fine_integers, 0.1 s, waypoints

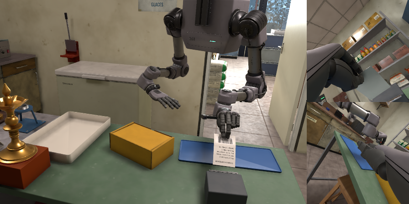R 221 -103 73, 4 39 -92, 9 91 39, 30, tips 55 104 74, 30 143 97, 5 154 102, -20 144 97, -44 122 85. L 427 349 178, 70 50 -50, -41 -29 -86, 0, tips 15 -40 123, 21 -51 125, 5 -51 124, -12 -43 56, -28 -40 51. Base. Camera 1206 712 607, -69 -64 -35, -69 73 3
22128,-10297,7251,1521,30526,6279,2957,5539,10373,7408,3026,14291,9711,500,15369,10201,-2007,14434,9738,-4422,12174,8490,42746,34868,17848,-19112,9840,-5611,0,1521,-3978,12297,2077,-5123,12493,500,-5064,12427,-1175,-4255,5574,-2771,-3999,5086,0,0,0

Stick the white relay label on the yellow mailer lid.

26187,-11214,7129,1522,30526,6281,2941,5542,10370,7410,3009,14355,9653,500,15413,10116,-1997,14438,9732,-4443,12172,8485,43681,32286,17959,-18312,11448,-6646,0,1613,-4704,12105,2076,-4609,12290,500,-4648,12269,-1150,-4164,5617,-2740,-3966,5119,26,62,-9
